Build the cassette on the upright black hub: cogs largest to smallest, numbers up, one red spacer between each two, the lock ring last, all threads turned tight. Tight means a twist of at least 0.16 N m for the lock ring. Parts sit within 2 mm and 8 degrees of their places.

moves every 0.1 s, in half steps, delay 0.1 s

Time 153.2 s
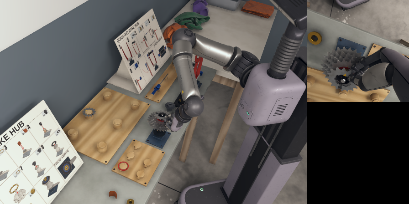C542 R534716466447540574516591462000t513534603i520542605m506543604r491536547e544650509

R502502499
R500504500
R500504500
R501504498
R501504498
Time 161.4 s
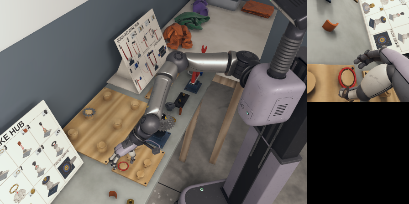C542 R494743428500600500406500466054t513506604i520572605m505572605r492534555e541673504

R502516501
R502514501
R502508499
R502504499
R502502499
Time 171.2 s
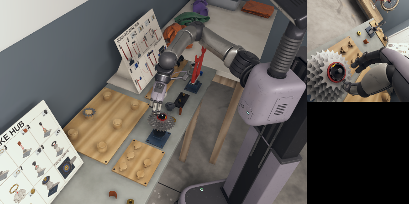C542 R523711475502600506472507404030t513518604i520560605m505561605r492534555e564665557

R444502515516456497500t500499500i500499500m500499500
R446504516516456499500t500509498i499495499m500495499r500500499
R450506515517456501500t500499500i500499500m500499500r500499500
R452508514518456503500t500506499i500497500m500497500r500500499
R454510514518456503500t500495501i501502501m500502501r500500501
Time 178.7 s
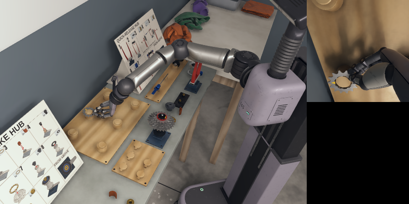C542 R459743498407537493537593503000t512536603i520543606m505547603r492534552e548677536

hold
Rm500493497r500500498
hold
hold
R501500498r500501498
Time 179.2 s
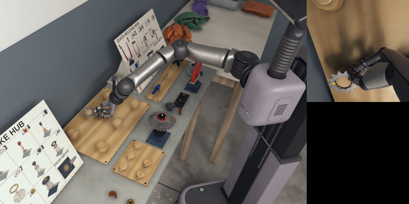C542 R459743498407537493536593503000t512536603i521543606m505547603r492534549e548677536

R499498498
R499494498501498502500
R501486498502498506500
R501476498501498510500r500501499
R501464498500500513500
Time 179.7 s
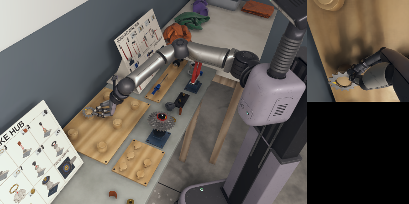C542 R459741498406534492534594503000t511536603i520541605m505548603r492535547e548676537

R502452499499500511500
R502440499499500511500t508527484i494484491m499490495
R502434499498500509500
R501436498500500506500e509480516
R502454499e505492511
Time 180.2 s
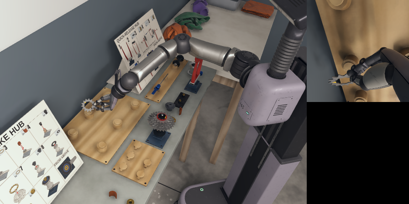C542 R459729498404527492527596502000t509537603i520540605m505549604r492536547e550671541

Re501498504
hold
Rt510527485
hold
R503498497500502500500
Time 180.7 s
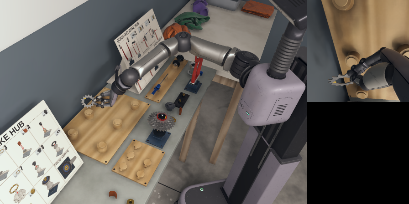C542 R459726498404527492527596503000t510537603i520540605m505549604r492536547e551671541

R510494493498508501500
R519490488498516499500
R532486482496528499500
R539482478493538498500
R544482474493544498500
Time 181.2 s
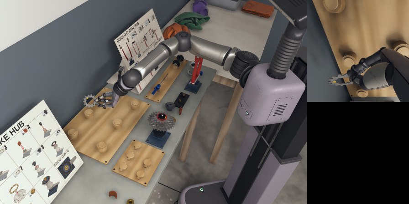C542 R463725496404528505527596496000t510536603i520540605m505549604r492536547e550669540

R544480474493548496500t511527484m499489494
R542482475493548496500e489498476
R541482475491548498500e488498474
R539484478491548498500
R537482476492548500500
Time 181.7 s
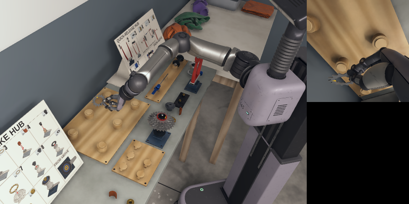C542 R472721492412531536525595481000t511536603i520540605m505549603r492536547e547668535

R535482479492548500500
R535484479492548500500
R533484479490548503500
R533484478490548503500e487504464
R533484479492548502500
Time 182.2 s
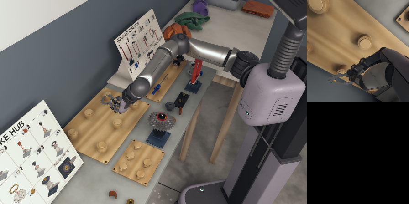C542 R480718488429533562515593467000t511536603i520541605m505549603r492536547e544666527

R532486480492548502500
R532486480493546504500
R530486481493546504500
R530484483493548506500
R530484483493548506500
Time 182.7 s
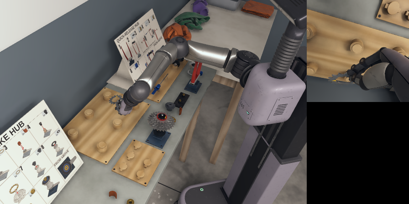C542 R487715485454536581499591459000t511536603i520541605m505549603r492536547e542666520

R530484483493548506500i494483490e496502472
R530484483493546506500
R530486483493546506500e498490473
R528484483494548508500e500474471
R530486483496548507500e501466468
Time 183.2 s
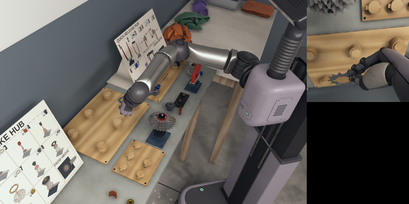C542 R494713482483539591480589458000t511536603i520541605m505549603r492536547e542664514

R531484484496548507500e501464468
R531486484496548507500e503464470
R529486487496548507500e506460471
R529488487498548509500e508460470
R531488484498546509500e507462469
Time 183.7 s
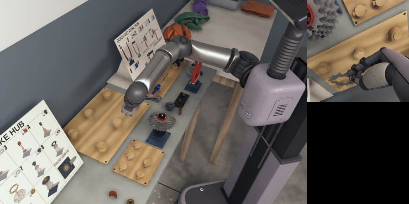C542 R501710479514541590461586467000t511536603i520541605m505549603r492536547e543656507

R533490484498546509500e510462472
R533490484498548509500t511527484i494482490e510470476
R533490486500548508500e510472478
R533492486500548508500e507480483
R535492485502548508500e508482485
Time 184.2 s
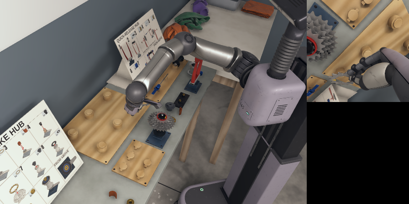C542 R508709476541543580447583483000t511536603i520541605m505549603r492536547e545649502

R538494487502548508500e509480487
R540496486503548510500
R540498486503548510500
R541498483504546507500
R541500483504546507500
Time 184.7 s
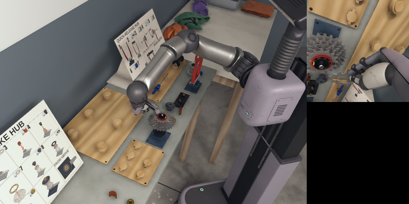C542 R517708472564545562440580505000t511536603i520541605m505549603r492536547e546646501

R540506486506546507500
R534514490506546507500
R523522493506540505500
R511526497503532503500
R504526499
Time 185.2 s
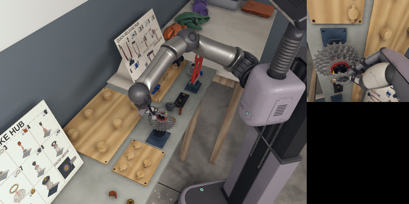C542 R523712469579546541442576527000t511536603i520541605m505549603r492536547e546647501

R500524500501510502500e493518504
R500516500
R502508499
hold
hold
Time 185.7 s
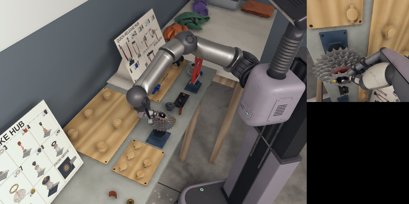C542 R523715469580546538442576530000t511536603i520541605m505549603r492536547e545649502

hold
R502498499496498499500
R502498501491496497500
R502496501486496496500
R502498501484496496500
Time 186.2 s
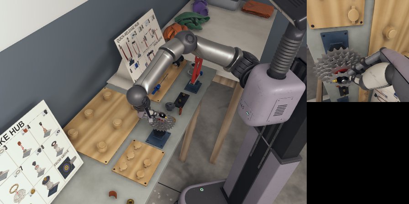C542 R523715470580546537443578526000t512536603i520541605m505549603r492536547e545649503

R502498501484496496500t511527484i493480489
R504498501486496496500
R504498501491496497500
R502498499
hold
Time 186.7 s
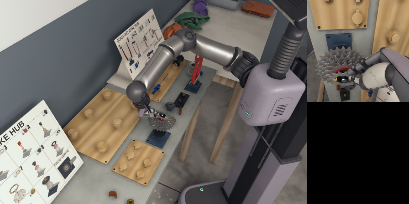C542 R524715470581548535445581517000t512536603i520541605m505548603r492536547e545649507

hold
R502498499498502494500
R500500500499502490500
R500502500499502490500
hold
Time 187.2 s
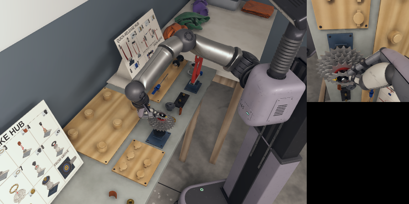C542 R523715470583544534448584517000t512536603i520541605m505548603r492536547e544650506

hold
hold
R504498499495500512500t510522489i494483491m500493497
R504498499492500521500t509518492i495485493m500495498
R504498499488500529500t509515493i495486493m500496498
R504500499488500531500t508513494i496487494m499497498
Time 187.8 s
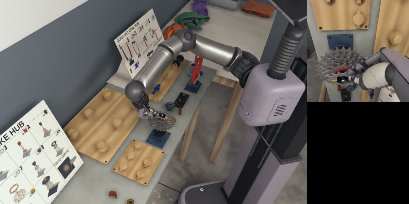C542 R523715470580550533443581514000t512535604i520541605m505548603r492536547e545647510

R504502499486500531500t507513495i496489495m499498499e513476542
R504502499488500529500t507512495m500499499
R504500499490500522500t507511496i500490496
Rm501500500
Rm500499500
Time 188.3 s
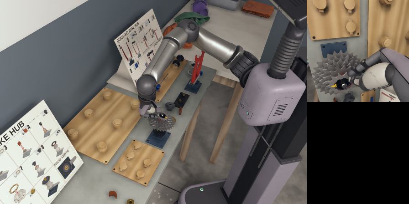C542 R523716470568568528428569508000t512534604i519542606m505549603r492536547e548643517

Rt506510497i496489495
hold
Ri495490496
Ri496491496
R501500498t505509497
